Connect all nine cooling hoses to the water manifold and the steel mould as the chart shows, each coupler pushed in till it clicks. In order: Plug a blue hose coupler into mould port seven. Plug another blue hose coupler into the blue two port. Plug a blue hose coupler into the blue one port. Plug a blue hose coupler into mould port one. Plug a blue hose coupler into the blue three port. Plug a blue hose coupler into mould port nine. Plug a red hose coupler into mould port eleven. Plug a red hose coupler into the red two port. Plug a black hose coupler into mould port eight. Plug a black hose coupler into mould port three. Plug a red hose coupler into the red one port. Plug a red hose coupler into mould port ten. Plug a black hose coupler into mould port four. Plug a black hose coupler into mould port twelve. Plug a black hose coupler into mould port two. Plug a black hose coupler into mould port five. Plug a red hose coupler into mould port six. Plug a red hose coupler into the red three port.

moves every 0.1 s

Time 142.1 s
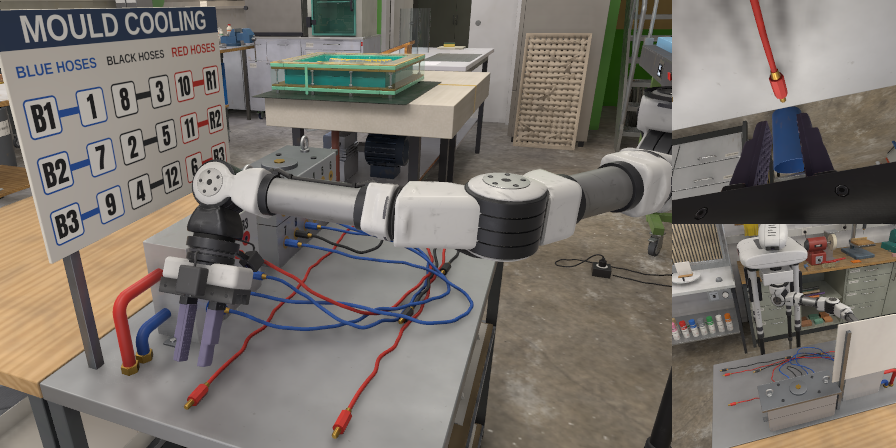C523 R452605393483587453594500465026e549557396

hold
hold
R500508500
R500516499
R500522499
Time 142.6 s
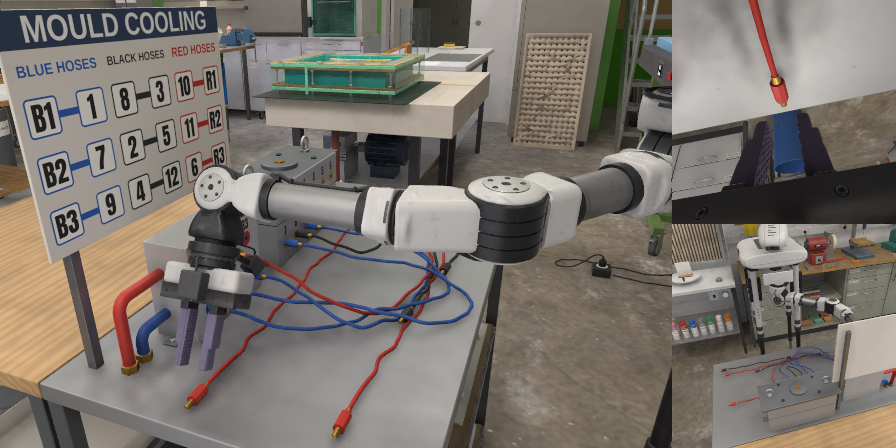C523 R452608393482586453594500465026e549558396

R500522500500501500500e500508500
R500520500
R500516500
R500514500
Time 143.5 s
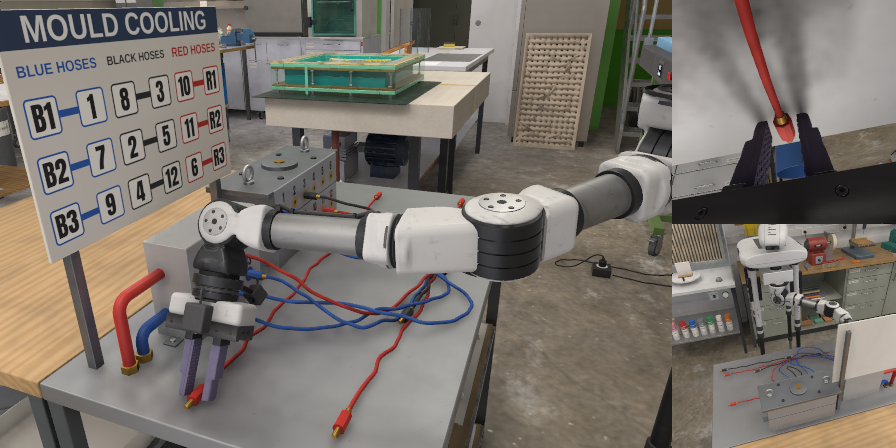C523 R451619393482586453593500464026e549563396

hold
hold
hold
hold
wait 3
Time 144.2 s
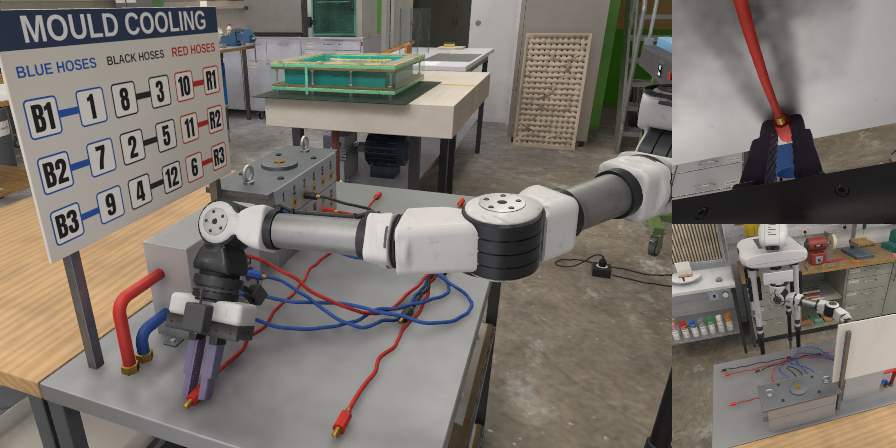C523 R451619393482586453593500464014e549563396

R500492500500501500500
R500482500500504500500
R500474501500510500500
R501473502500515500500e510486482
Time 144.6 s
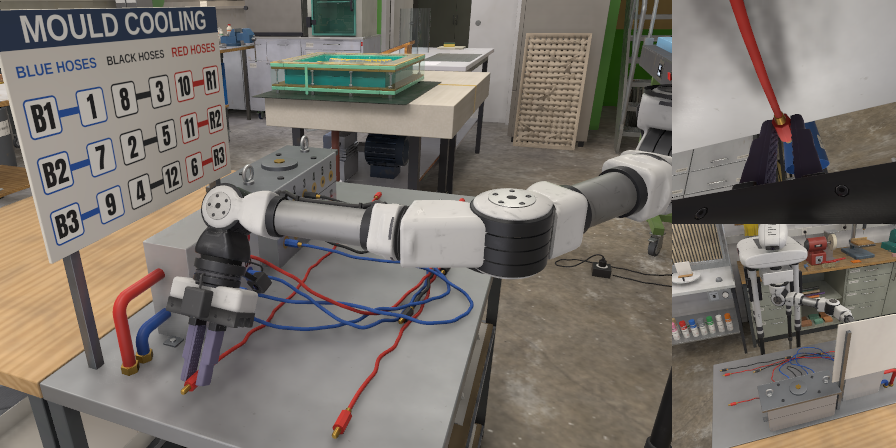C523 R452612394477586455590500456014e550561393

R501474503500518500500e514486479
R502475503500519500500e513486480
R503476504501520499500e514488480
R503476504501520499500
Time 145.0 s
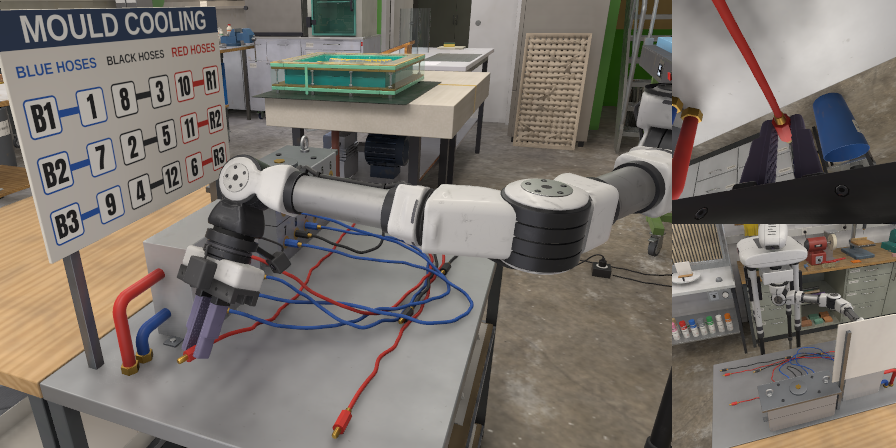C523 R453602395466586463574500433014e556555385

R503476505500519500500
R503475506500519500500
R504476508500519500500
R504477509501519499500
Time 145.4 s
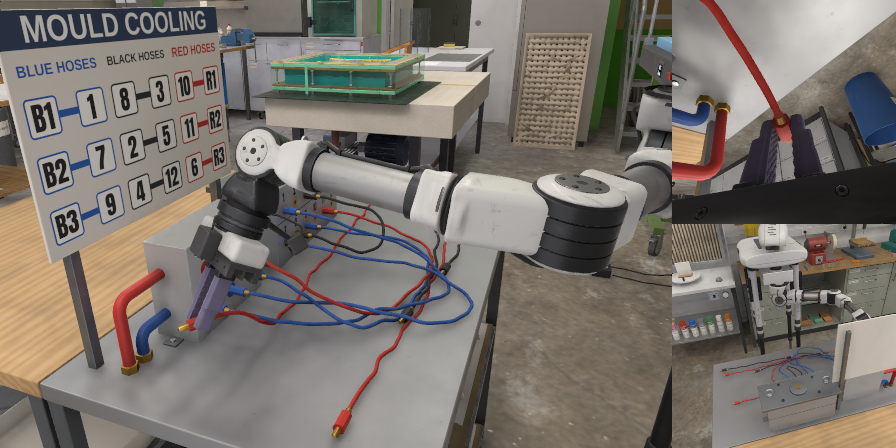C523 R454593397458586471557500418015e561552379

R504478511501519499500e511490490
R505479513500520499500
R505479515500520500500
R505481518500519500500
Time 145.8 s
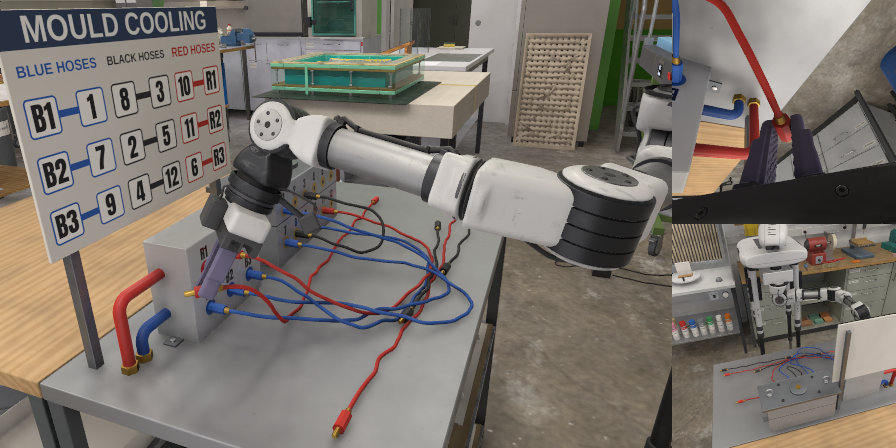C523 R456584403452586484532500405014e565549375

R505485521501519500500
R505489524501519500500
R505494526500519499500e503500498
R505497526500519499500
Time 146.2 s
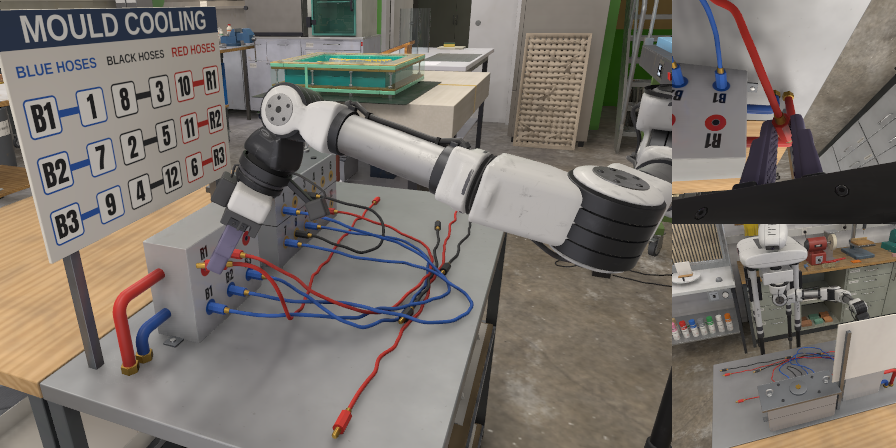C523 R458579413450586499502500400014e566549374

R504500527500520500500
R503502527501520500500
R503504528500519500500e496505503
R502507527500518499500e496506504
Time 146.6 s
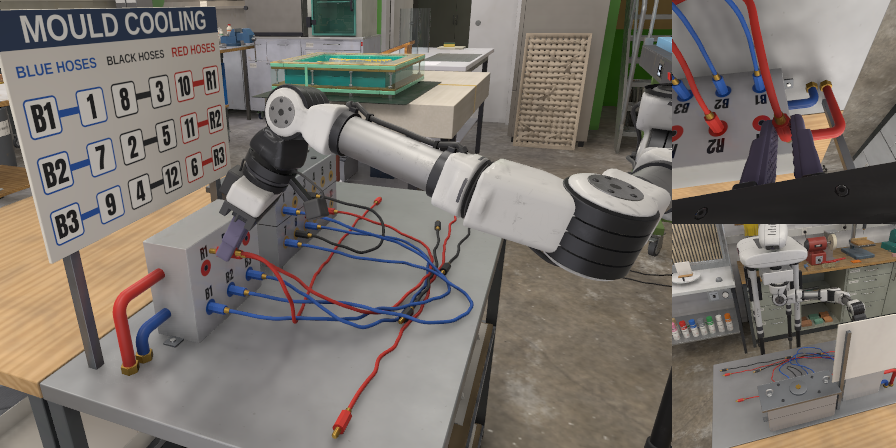C523 R460579423451586511478500402014e566551374

R498515524500515499500e492509507
R494524519500511499500e492514507
R491528513500505500500e493513507
R491527508
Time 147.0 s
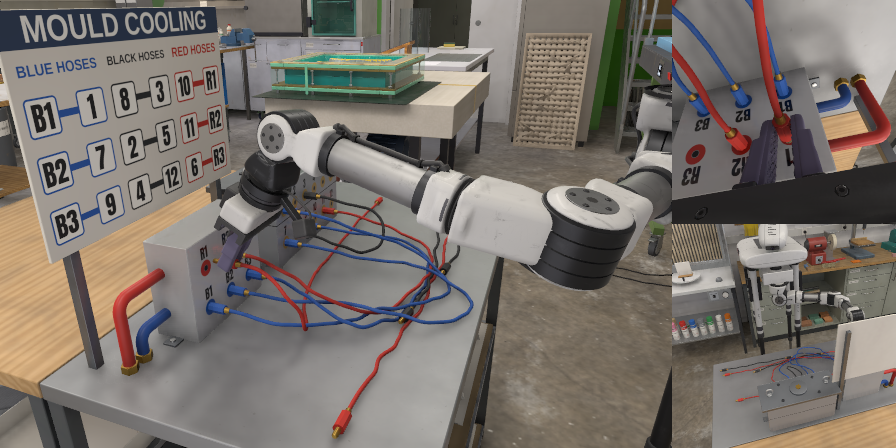C523 R457589431454587518463500407014e563556377

R493516503
hold
hold
hold
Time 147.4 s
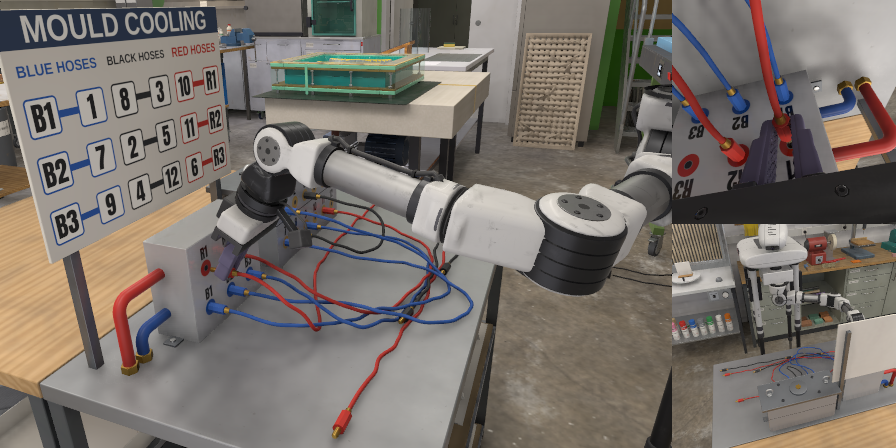C523 R456592432454587518463500407014e562558378

hold
R498499500
R495499501
R494499502
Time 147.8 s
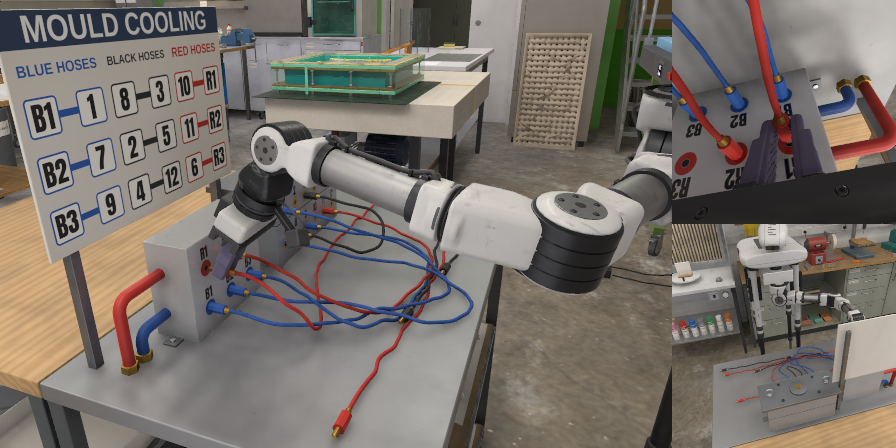C523 R455592432454587518463500407014e561558379

R494499502
R495499501
R495500502
R494500502
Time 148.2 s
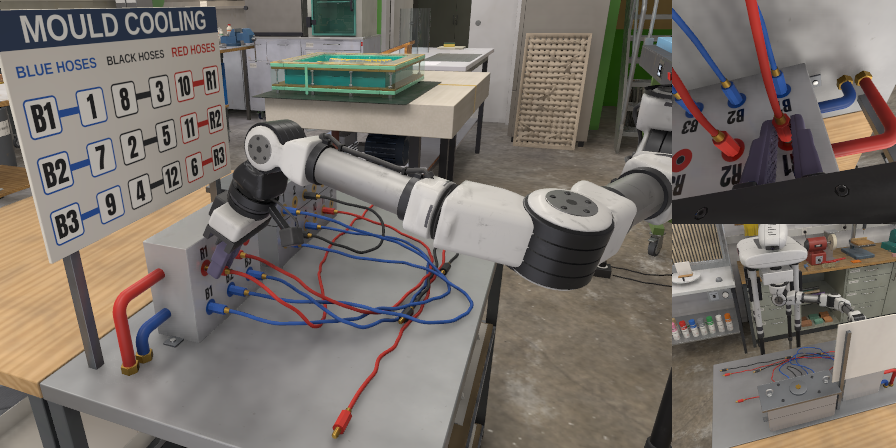C523 R453591433454587518463500407014e559557381

R493500503
R493500503
R492500503
R491500503
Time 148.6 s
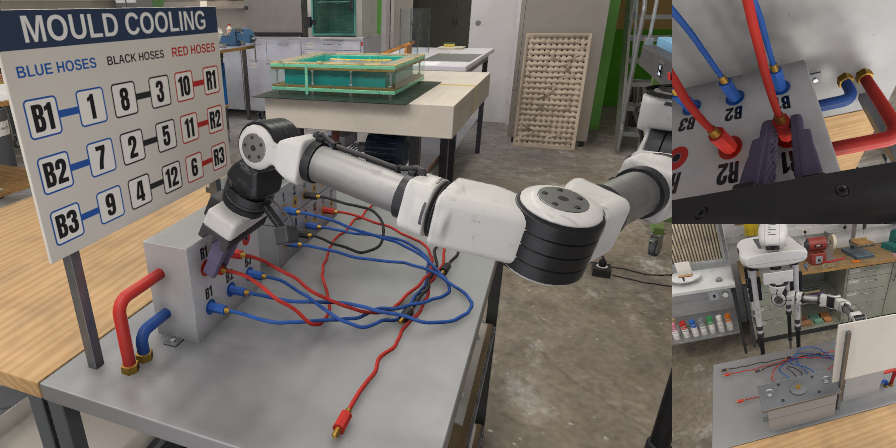C523 R452591433455587518463500407014e558557383

R490500504
R490500504
R488500504
R488500505
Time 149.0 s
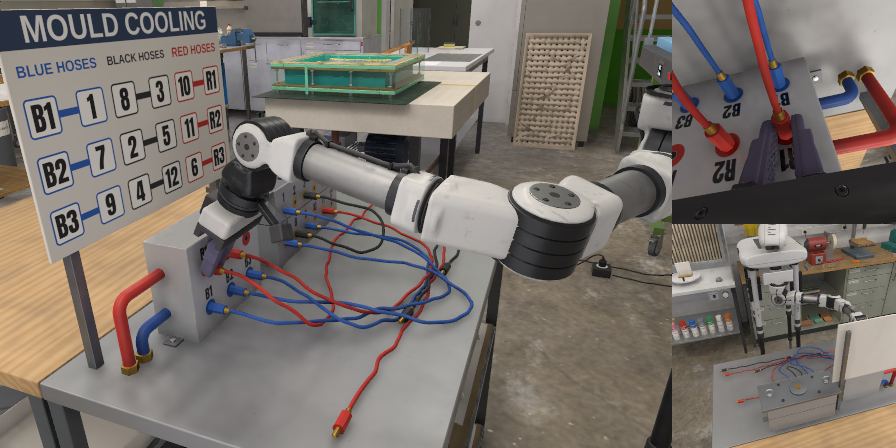C523 R450591434456588518463500407015e556557385

R499501500500500500500
R499501501501500502500
hold
hold
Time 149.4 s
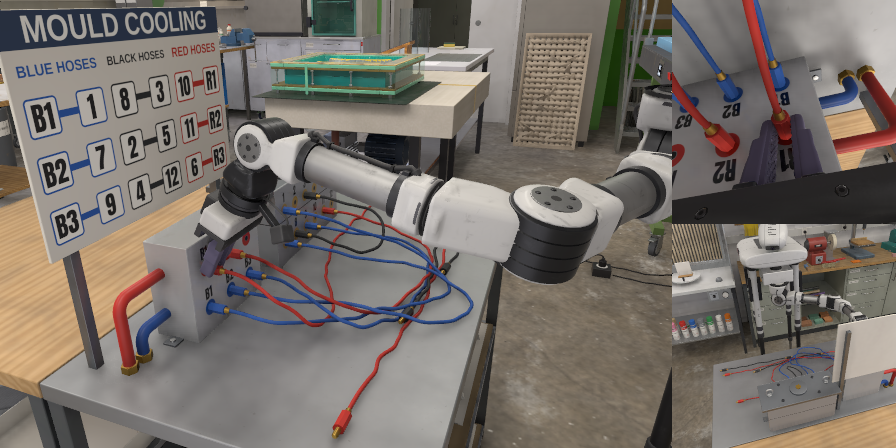C523 R450591434455587518463500407014e557557384

hold
hold
R500500500500500500500
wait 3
R500500500500500500515
R500500500500500500512
hold
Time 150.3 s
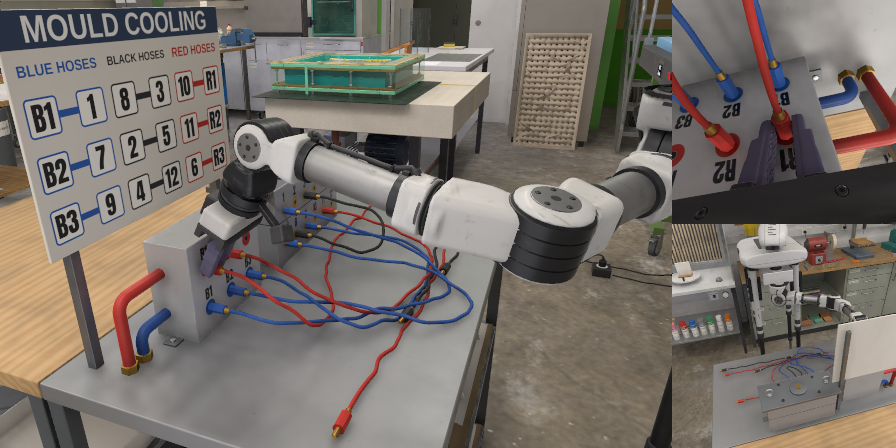C523 R450591434455587518463500407024e557557384

hold
hold
R503492501500500501500
R507481502
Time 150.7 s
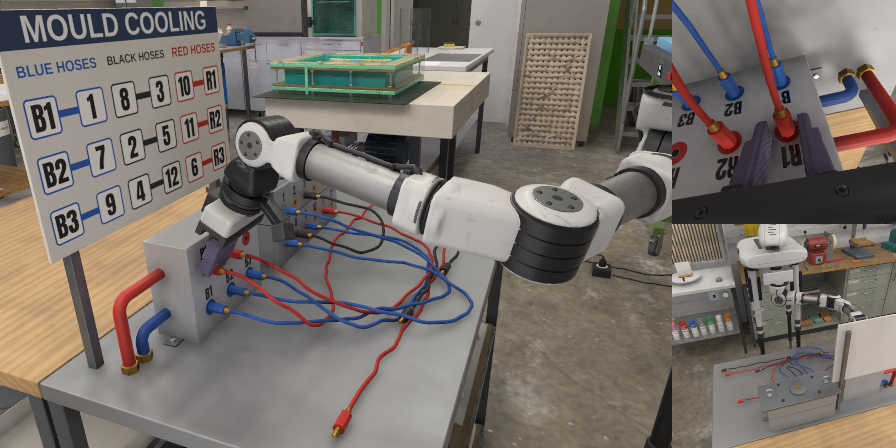C523 R451590434454587518462500407026e557557384

R515472511500504500500
R522470525500510499500
R526479539500514499500e499490501
R526489548500514500500e499495502
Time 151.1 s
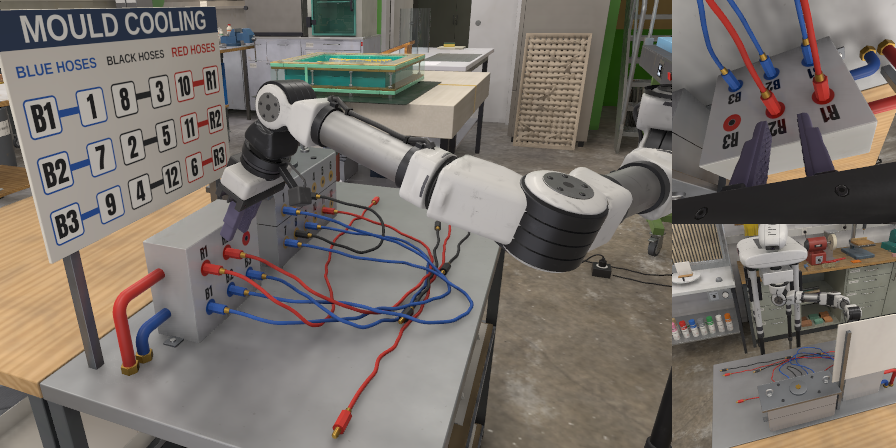C523 R460579445458587524450500413026e558553383

R526498553500514500500e494500507
R525501554501515500500e491504510
R524501553501515500500
R525502553501514500500
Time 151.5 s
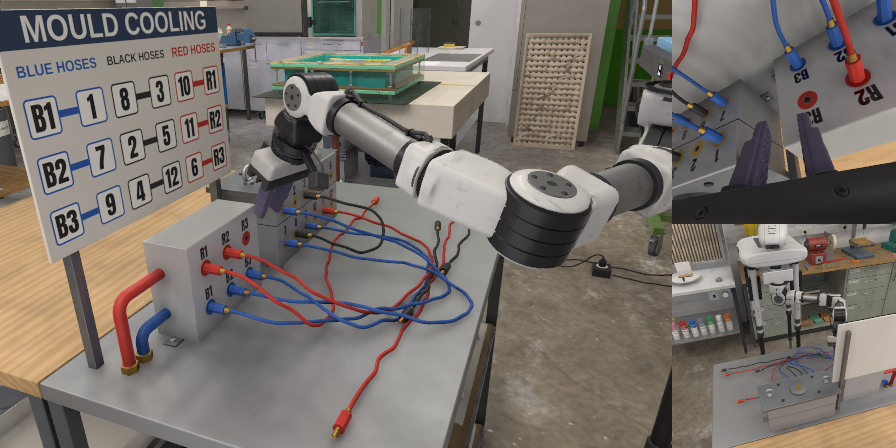C523 R469579464462587532436500424026e555554386

R525501554500514500500e488500516
R525500554500514500500e487497518
R525500553500515500500
R525501552500515499500e486501522
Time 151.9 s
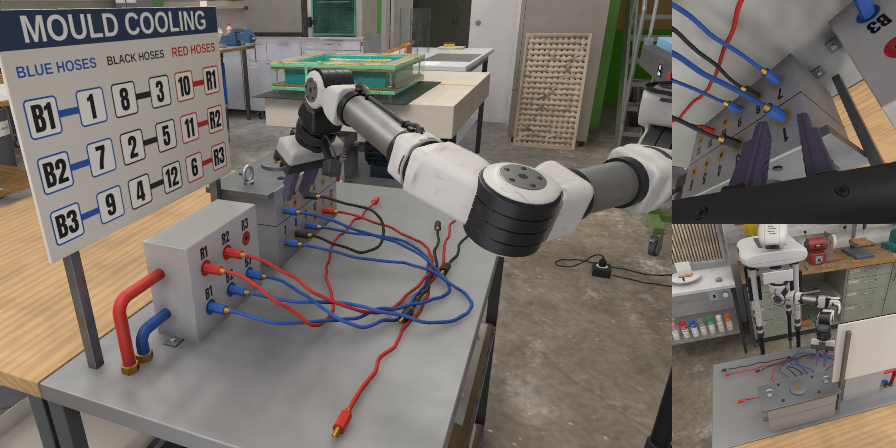C523 R480580486469587538422500438026e550554393

R525501553500514500500e486499525
R525501553501514500500e485499525
R526501553501514500500e486501529
R525500552500514500500e487499530
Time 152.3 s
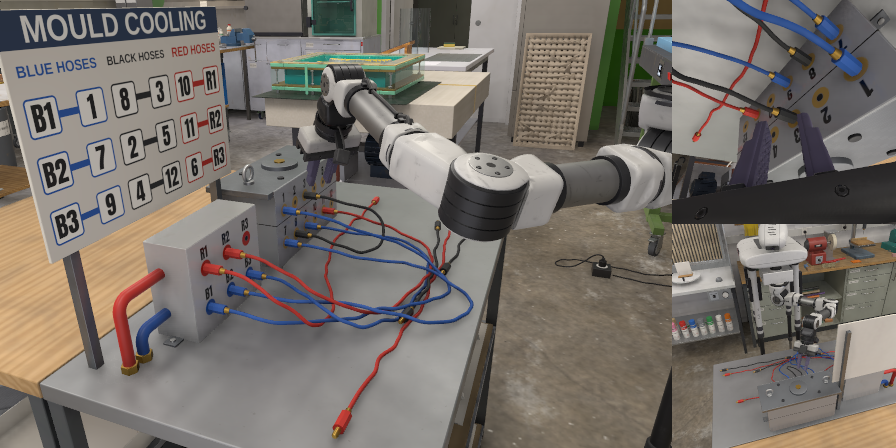C523 R492580510479587545410500457026e544554404

R526501552500514500500e487500533
R525501552500515500500e488501535
R525501553501515500500
R526501553501514500500
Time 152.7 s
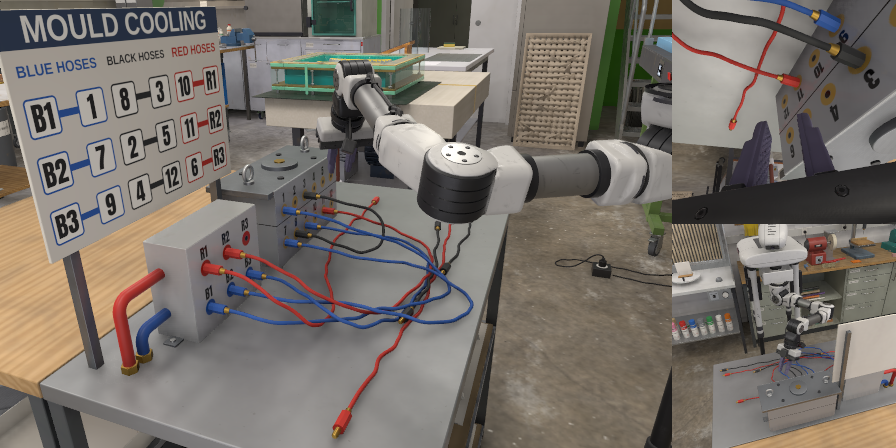C523 R501580528487587548403500474026e539554419

R526504552500514500500
R525507551500514500500
R524512551500514500500e495500540
R523516550501514500500e498501540
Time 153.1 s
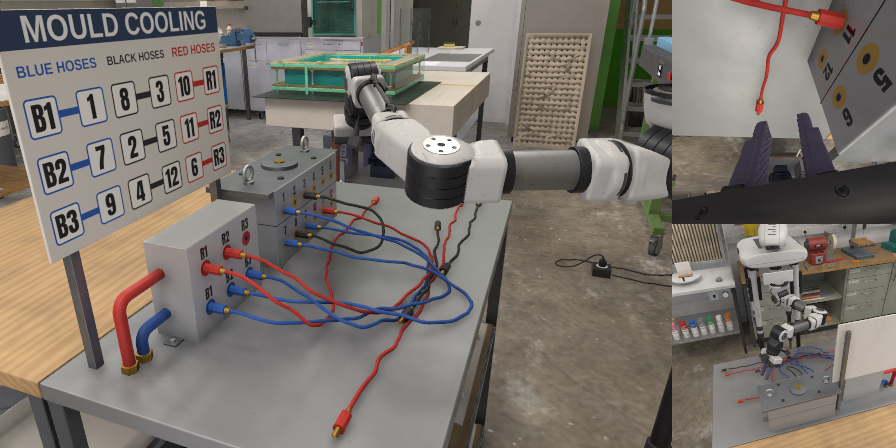C523 R513584552498587549400500496026e537555436

R522521548501514500500e500507540
R520526546500514500500e502512543
R519531544500514500500e505516540
R517534541501514500500e506517541
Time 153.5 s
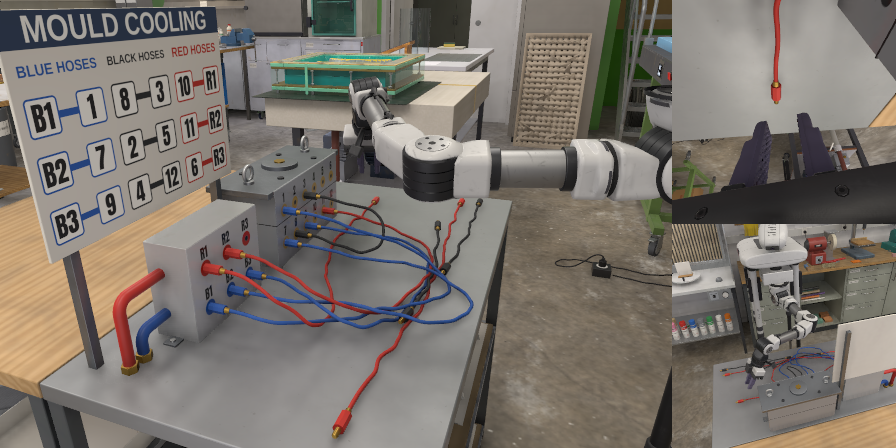C523 R520593568507587549401500514026e538559453

R514533534501512500500
R510529526500510501500
R506516516500506501500
R503507506
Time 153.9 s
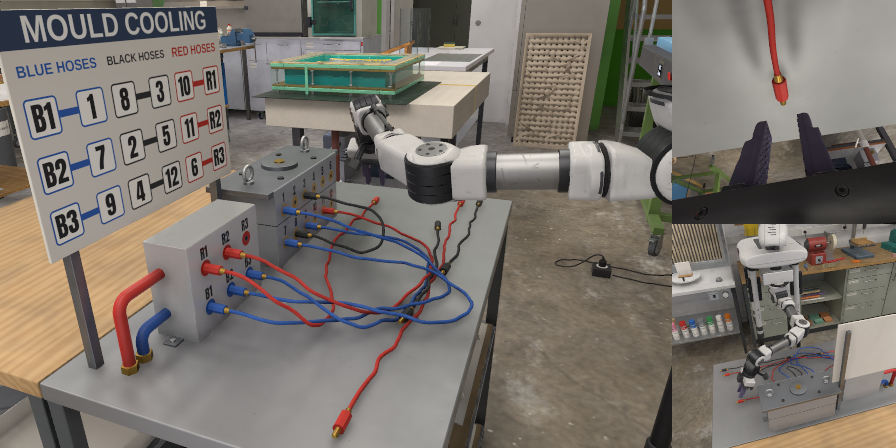C523 R525605580514587548404500528026e540565465

hold
hold
R500507501500502500500
R500515502500504499500
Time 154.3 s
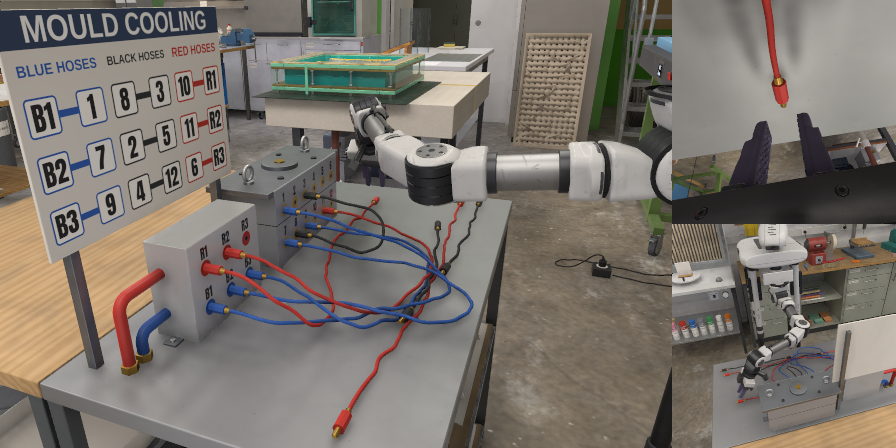C523 R525606580514587548404499529026e541565465

R500521503500505499500
R500522503500505500500
R501520502500504500500
R500516501e502506501
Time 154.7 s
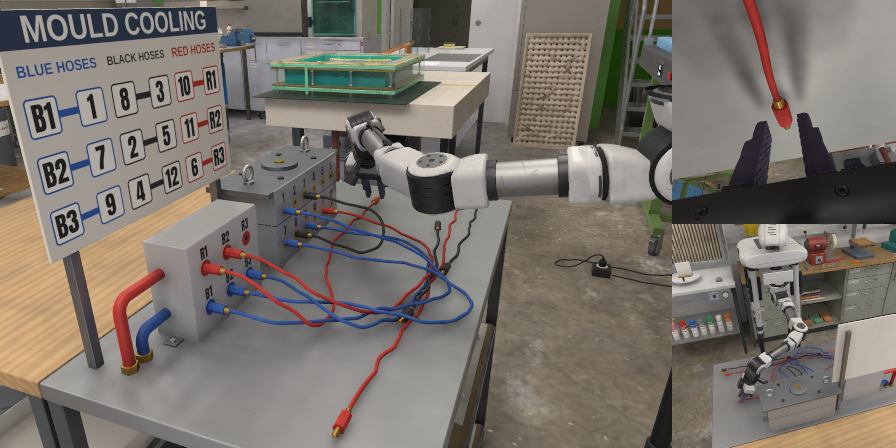C523 R525615581518587547406500535026e542570468

R500513500e501504499
R500511500e501504499
R500507500e501504499
Re500500500
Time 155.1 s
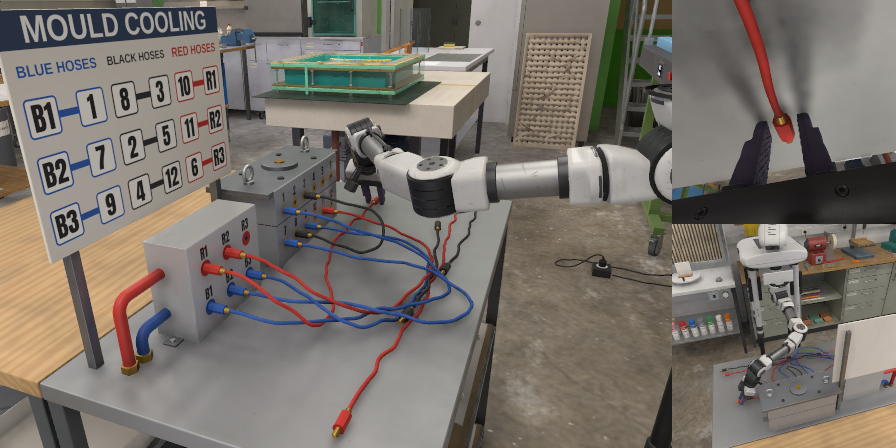C523 R525618581518587547406500535026e542572468

hold
R500501500500500500474
hold
hold
hold
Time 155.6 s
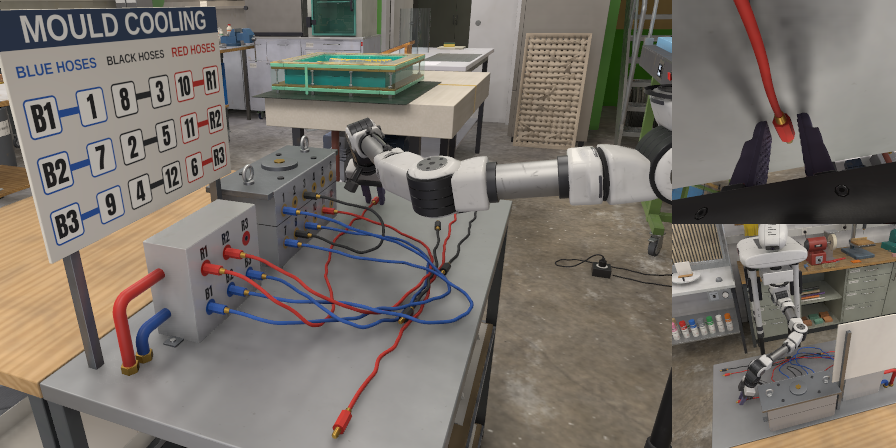C523 R525618581518586547406500535022e542572467

hold
hold
hold
hold
R500490500500498500500
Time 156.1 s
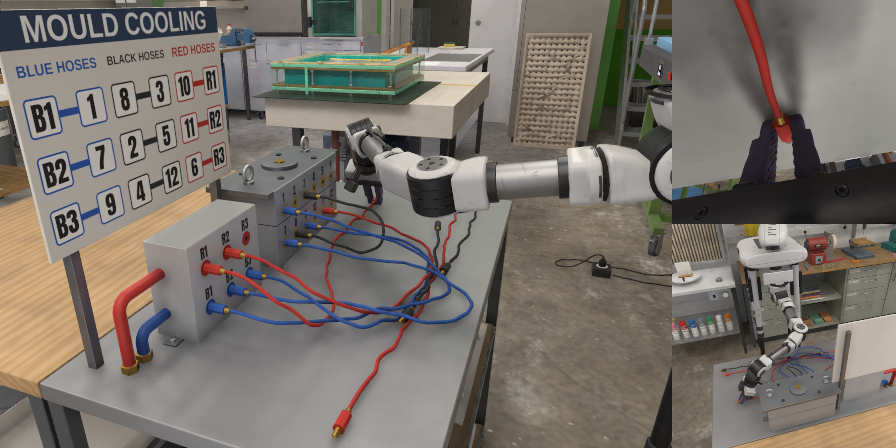C523 R525618581518586547406500535015e542572467

R500478499500495500500
R500466497501490500500
R501464494500484500500
R501464492500481500500e493478482
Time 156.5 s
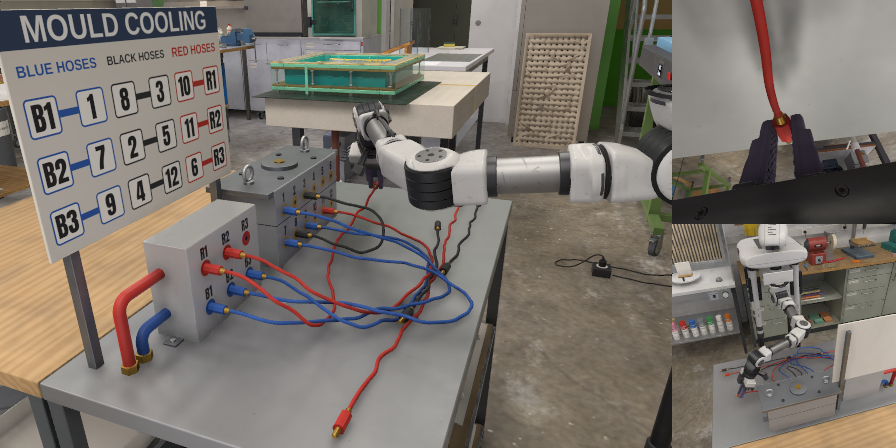C523 R525607580511586549403500522015e540567464

R501465489500480500500e493474482
R500466486500480500500
R498467483500480500500
R495469479500481500500
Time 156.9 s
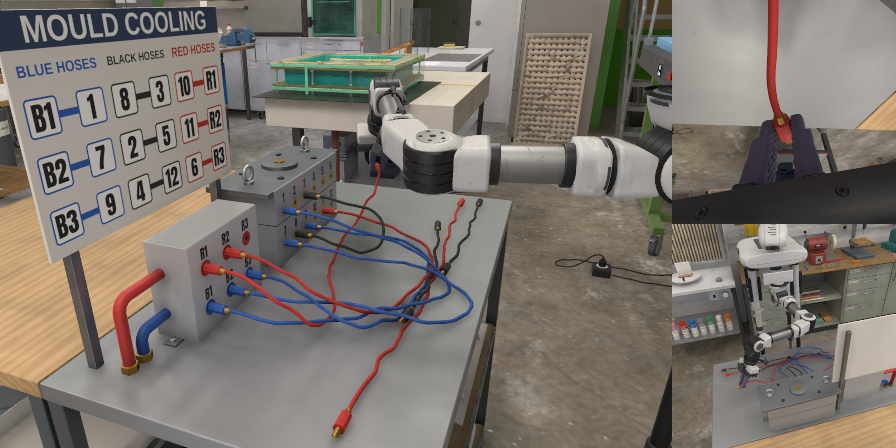C523 R525593574497586551400500494015e538557456

R492472475500481500500
R489477472500480500500
R487481470499480500500e499482475
R485486468499480500500e500483474
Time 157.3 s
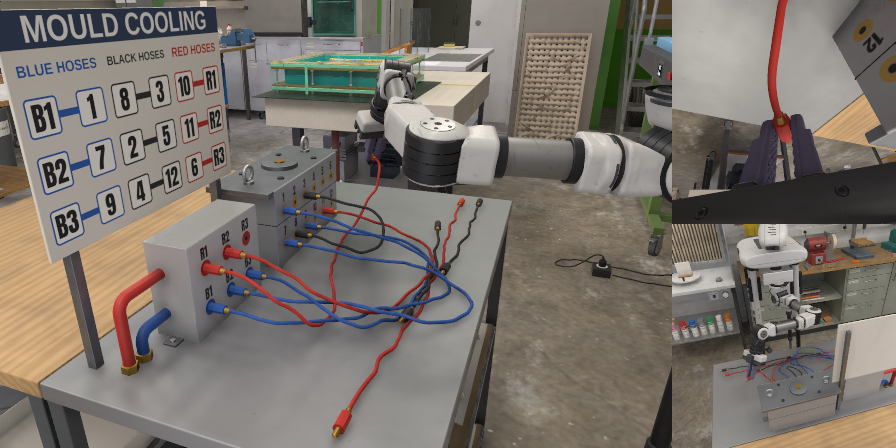C523 R520583562482586547407500464015e537550447

R484490466500480500500e500488476
R482495465500480500500e501491474
R481497465500481499500
R480499465499481500500
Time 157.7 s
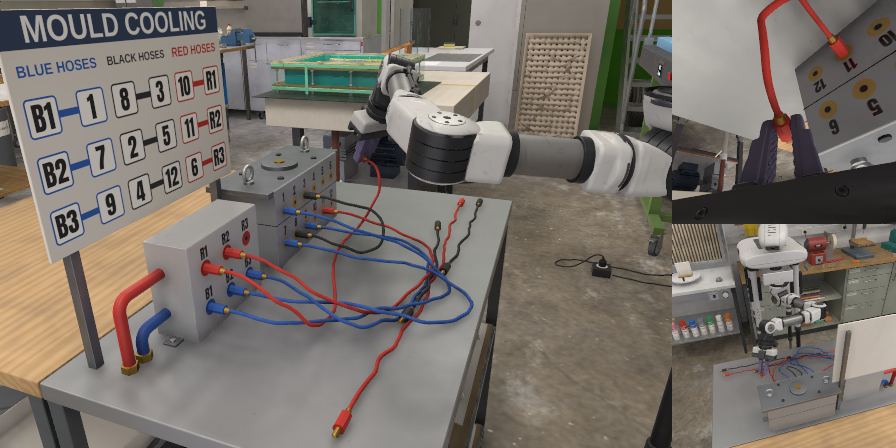C523 R513581548470586541420501440015e537546436

R480500466499480500500
R481502466499480500500
R481505466500480500500e503495480
R481509467500481500500
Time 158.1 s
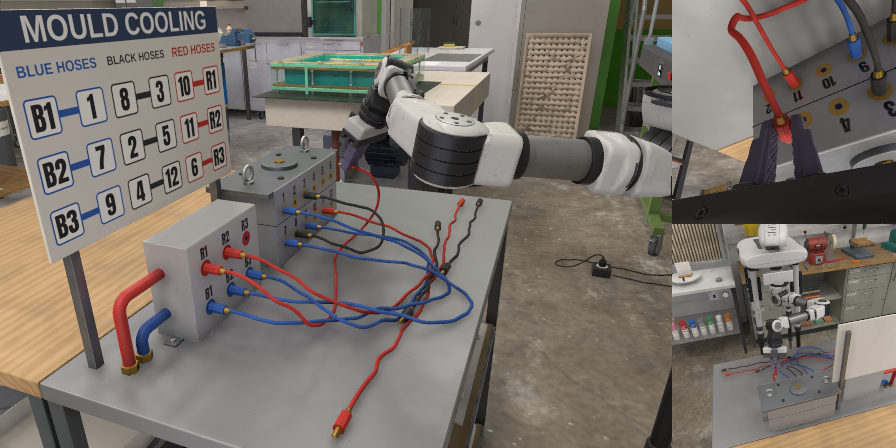C523 R506582535461587532437500422015e538545428

R482515470500481500500
R484524477499482500500
R486532484499484500500
R489542493499490500500e498517503
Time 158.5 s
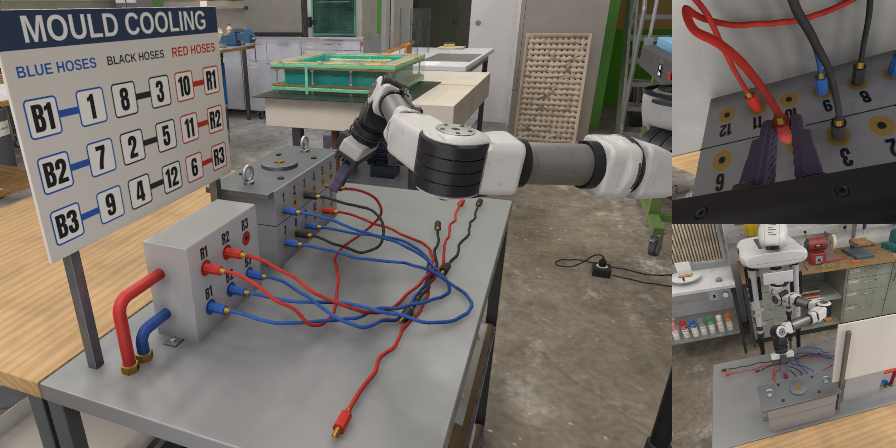C523 R499591526455587521459500409015e538548425

R491549499e498522504
R492546503e499520503
R492536503
R495518502
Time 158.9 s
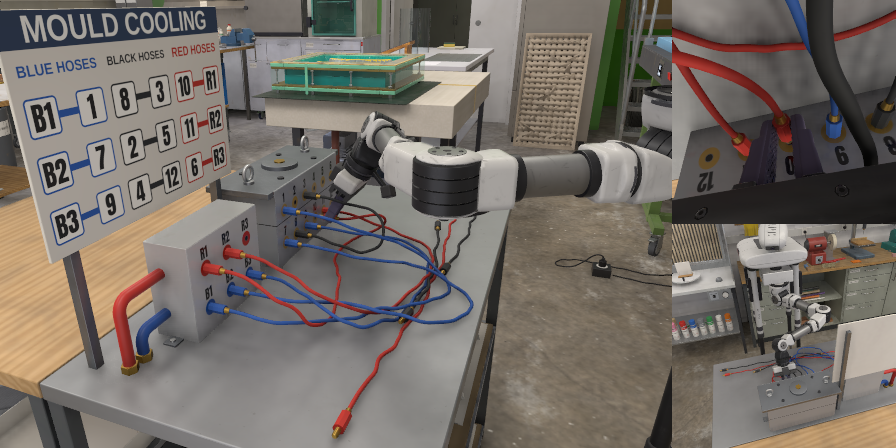C523 R495609526454587519462500407015e538556426

hold
hold
R500500500
hold
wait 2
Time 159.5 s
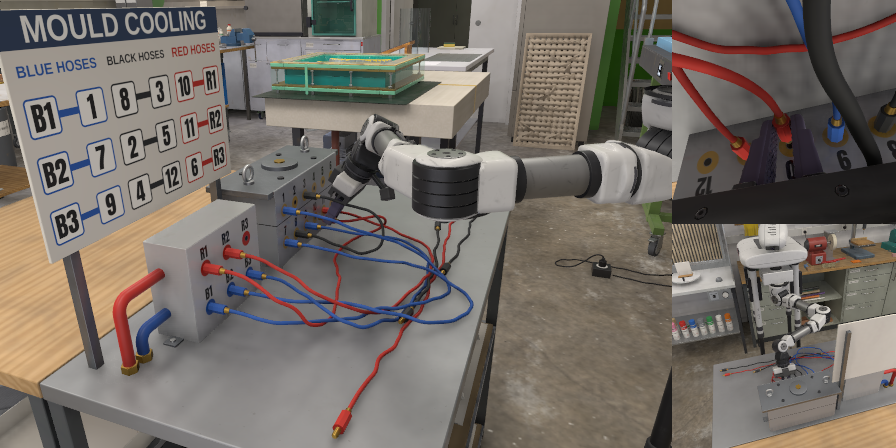C523 R495610526454587519462500407015e538557426

R498500501
R496500502
R494500502
R494500502
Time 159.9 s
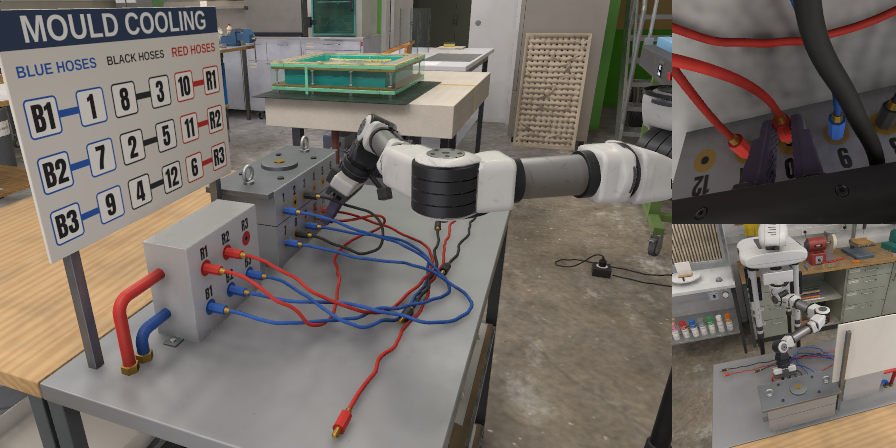C523 R493610527454587519462500407015e538557427

R494500502
R495500503
R494500503
R493500503
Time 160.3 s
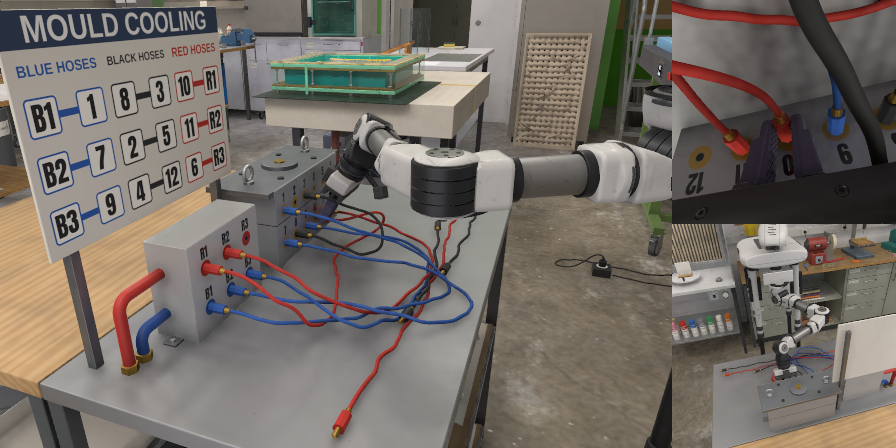C523 R492610528454587518462500407015e537557428

R493500503501500501500
R492500503
R491500504
R490500504
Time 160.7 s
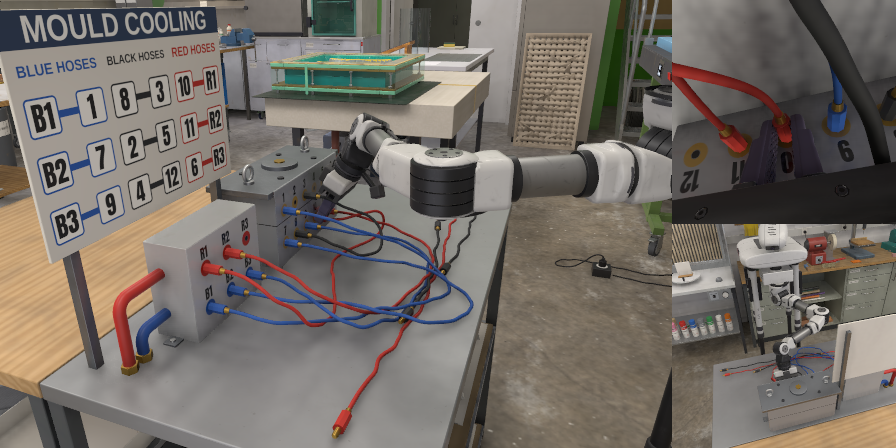C523 R490609528455587518463500407015e537558430

R490500504
R488500505e498498503
R499501500500500500500e500501500
R501501500501500501500e500501498
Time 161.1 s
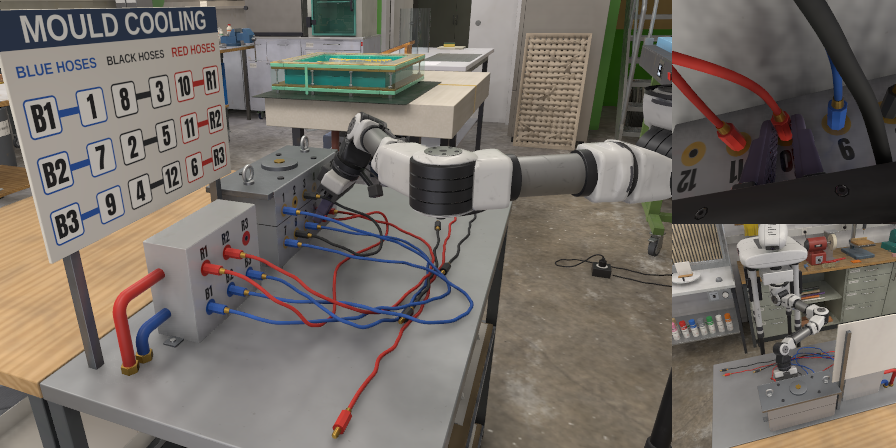C523 R489609529455588518463500407015e537557430

Re501502497
hold
hold
hold
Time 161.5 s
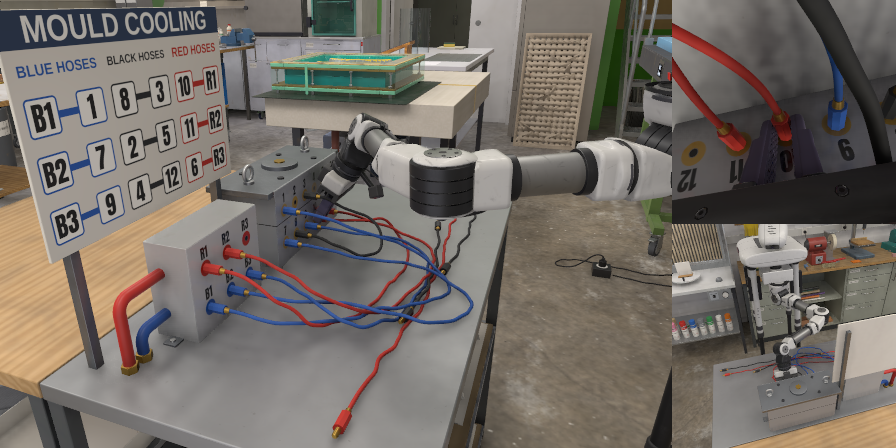C523 R489609529455587518463500407015e537558430

hold
hold
R501500500500500501514
R501500500500500501511
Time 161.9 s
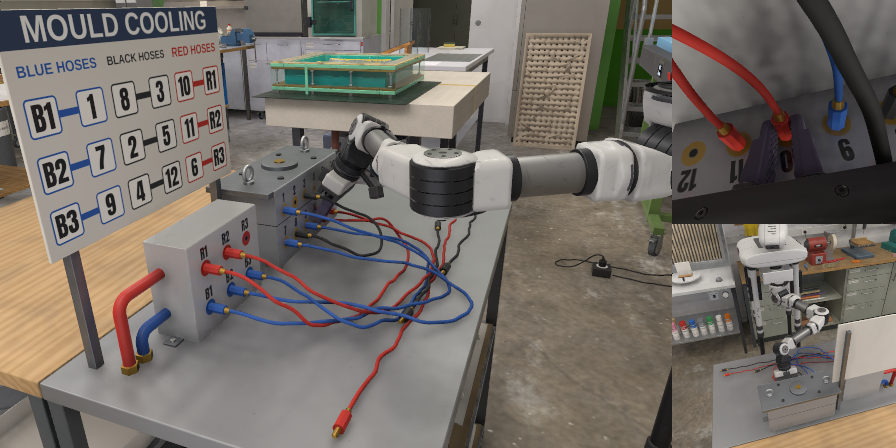C523 R489610529454587518463500407015e537558430

hold
hold
hold
hold
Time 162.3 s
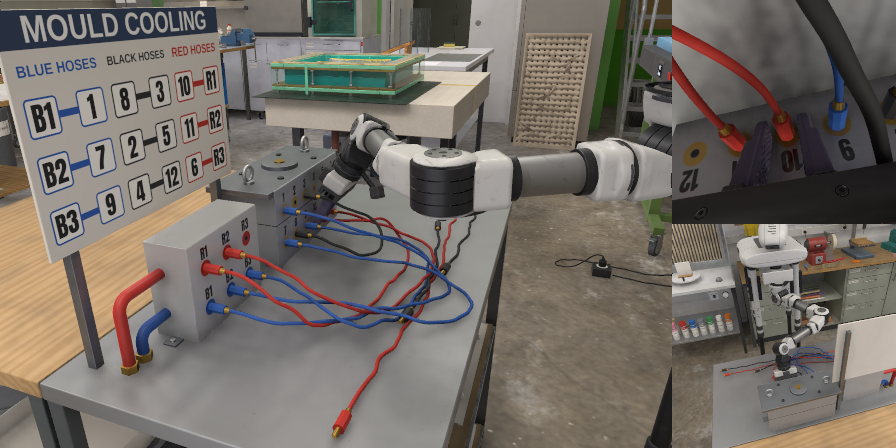C523 R489609529454587518463500407026e537558430

R501498499
R504489498
R507477497501501499500
R511466497501508499500
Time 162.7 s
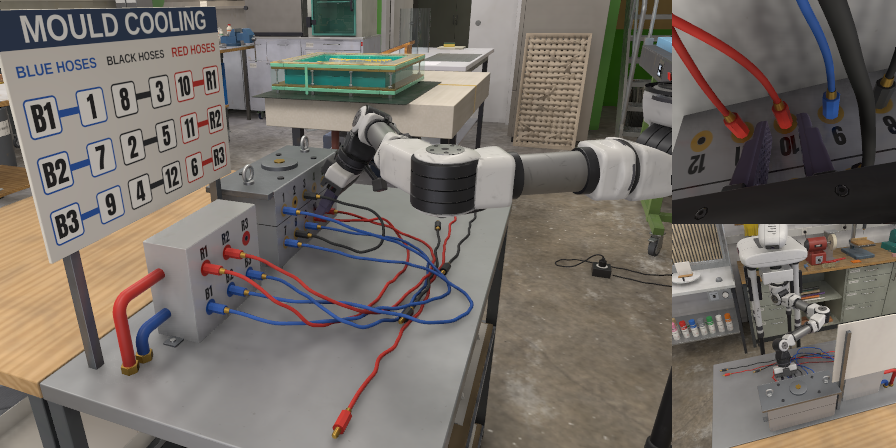C523 R491603528455587520461501408026e537556428

R514460497500515500500
R517458497500519500500e504479481
R522460498500520500500e505480481
R529466500500520500500e505484483
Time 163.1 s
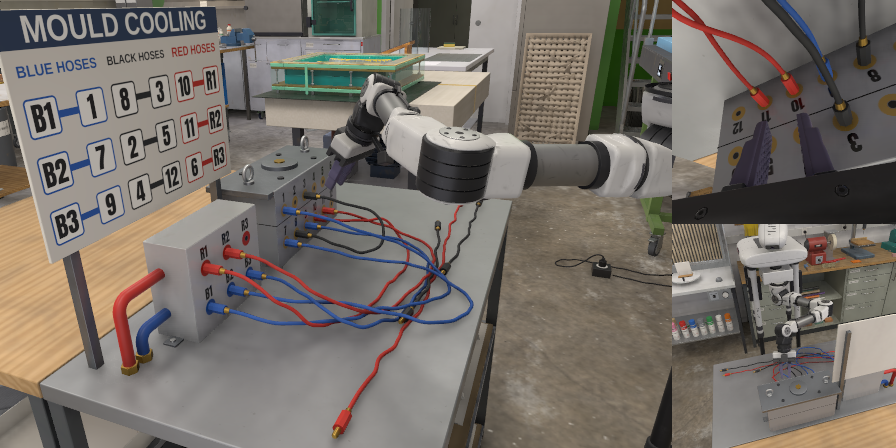C523 R499587526461587531439500421026e539549421

R536474503500520500500
R541483506500520500500
R545493508500520499500
R547499509500520499500e501504495
